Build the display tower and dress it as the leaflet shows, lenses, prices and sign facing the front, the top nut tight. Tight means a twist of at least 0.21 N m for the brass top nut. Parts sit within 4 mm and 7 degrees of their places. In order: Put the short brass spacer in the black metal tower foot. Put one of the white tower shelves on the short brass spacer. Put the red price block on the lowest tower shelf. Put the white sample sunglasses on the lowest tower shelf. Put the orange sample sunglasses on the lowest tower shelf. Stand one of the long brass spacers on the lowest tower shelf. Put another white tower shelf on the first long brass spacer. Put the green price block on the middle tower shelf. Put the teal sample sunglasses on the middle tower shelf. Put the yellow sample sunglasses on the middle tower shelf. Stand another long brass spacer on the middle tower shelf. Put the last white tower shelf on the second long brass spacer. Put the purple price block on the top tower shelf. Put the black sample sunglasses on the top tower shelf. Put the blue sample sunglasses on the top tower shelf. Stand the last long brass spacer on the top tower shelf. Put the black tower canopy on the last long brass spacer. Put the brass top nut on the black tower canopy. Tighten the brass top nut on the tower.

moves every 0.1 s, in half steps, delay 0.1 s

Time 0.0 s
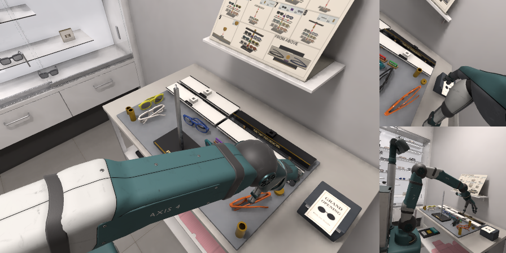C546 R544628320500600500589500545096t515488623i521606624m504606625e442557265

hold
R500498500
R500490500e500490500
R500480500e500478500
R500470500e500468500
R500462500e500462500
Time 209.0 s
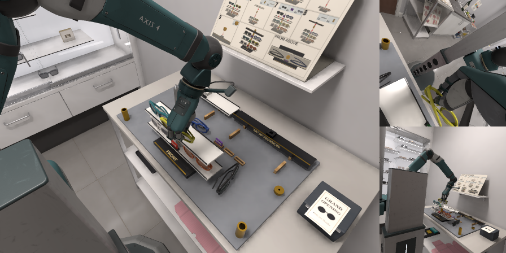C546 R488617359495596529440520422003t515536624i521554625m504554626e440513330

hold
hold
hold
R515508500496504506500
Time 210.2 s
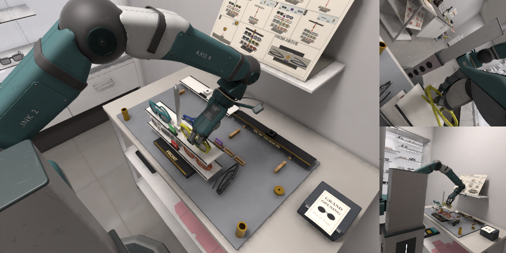C546 R501626359478596514430494429003t516536624i521554625m504554626e460535338

R500500500
hold
hold
R497506497502498499500
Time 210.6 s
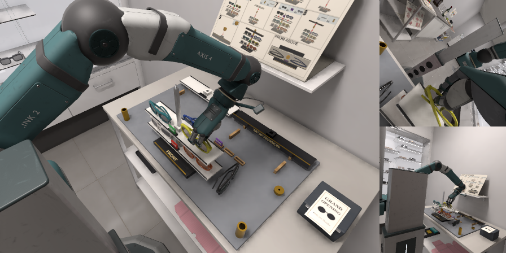C546 R501626359477596514430494429003t516536624i521554625m504554626e460535338

R496512495504498499500
R496516495504498499500
R497520499
R500518500
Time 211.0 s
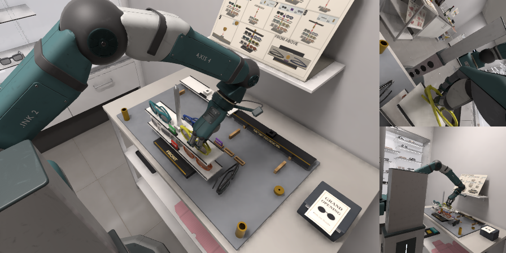C546 R500628358478596516431496428003t516536624i521554625m504554626e460535338

R500516500
R500510500
R500506500
hold
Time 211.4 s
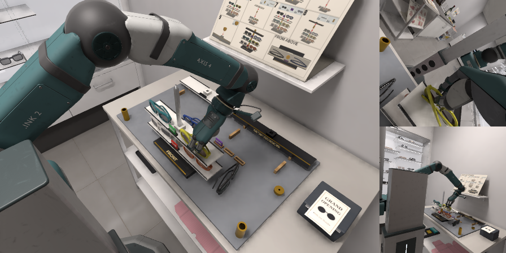C546 R500632358478596516431496428003t516536624i521554625m504554626e461536338

hold
R503500501
hold
R503500501
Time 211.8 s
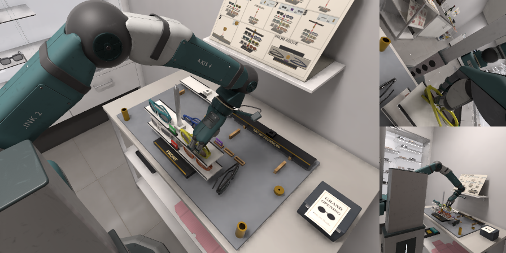C546 R500632358478596516431496428003t516536624i521554625m504554626e461537338

hold
R501500502
hold
hold
hold
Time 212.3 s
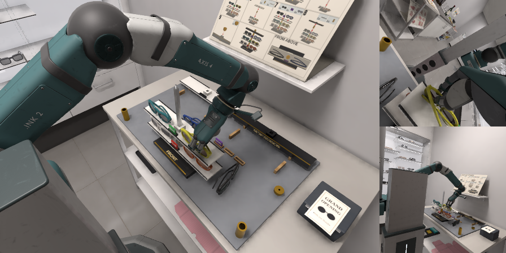C546 R501632359478596516431496428003t516536624i522554625m504554626e461537338

Rt500504499i500498499m500498499
Rt501500500i500499500m500499500
Rt500498500i500502500m500502500
Rt500496500i500504500m500504500
Rt500496500i500504500m500504500
Rm500503500
hold
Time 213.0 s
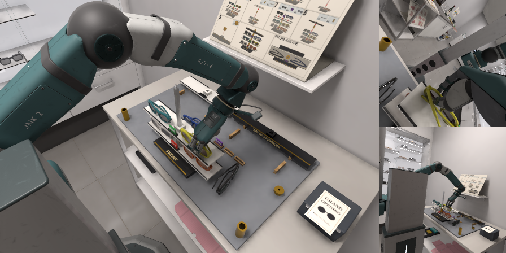C546 R501632359478596516431496428010t516533624i522558625m504557626e461537338

hold
R499496498t500499500
R497486499
R497474499
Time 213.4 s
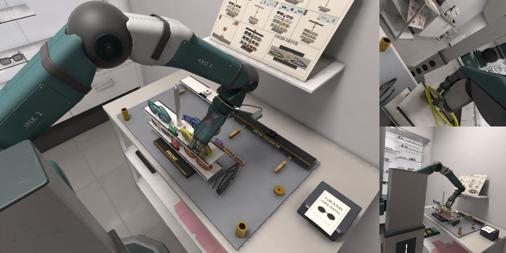C546 R501632359478596516431496428013t516531624i522559626m504559626e461537338

R497464499t500502500i500501500m500502500
R494460500504496501500t500491500i500513500m500513500
R487458504512486498500t500485500i500518500m500514500
R476464512522476497500m500515500
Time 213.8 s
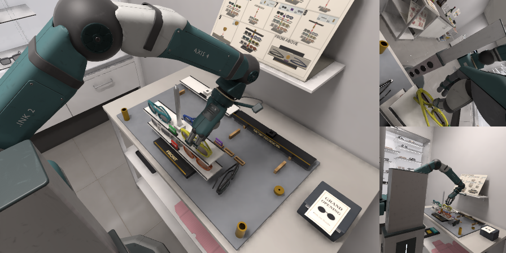C546 R500624359478596517433498426023t516528625i522566626m504566626e459533337

R465476515528466497500
R457488518534456495500
R454496521537450492500
R452500522537446492500
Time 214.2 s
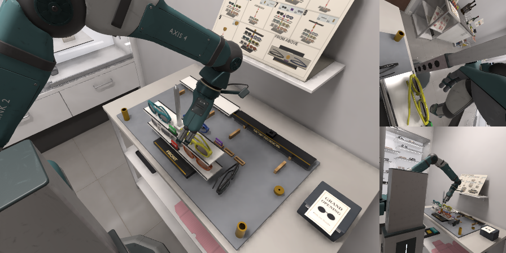C546 R492620363474591532456518412045t515516624i522577626m504577626e449522335

R453504524535444493500
R453506524535440491500
R454506525532438490500
R452506526530436488500
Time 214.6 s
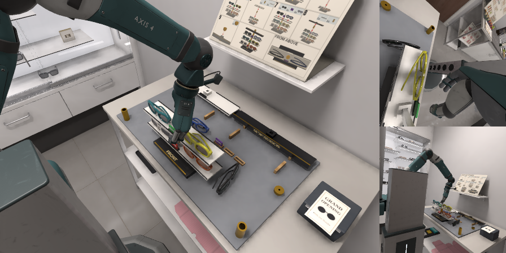C546 R481620369464583542498544410046t515516624i522577626m504577626e438513332

R452506526530434488500
R452508528527432487500
R453510530525430486500
R451512530523428486500
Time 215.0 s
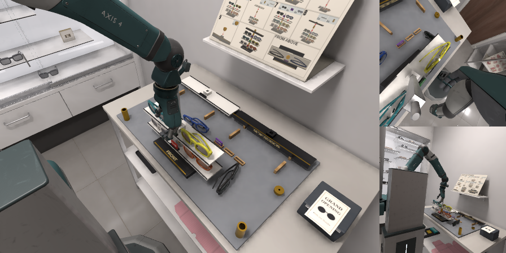C546 R470622375451578537544560433046t515516624i522577626m504577626e428507329

R452516532520428485500
R450518533520426483500
R448520534517424482500
R447520536517424482500
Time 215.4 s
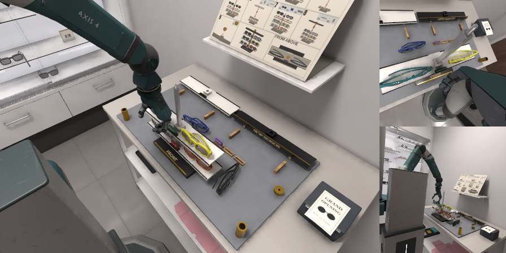C546 R459626382444580519577559477046t515516624i522577626m504577626e421505329

R445520539515424481500
R443522539514424479500
R441522540514424477500
R442522542514424477500
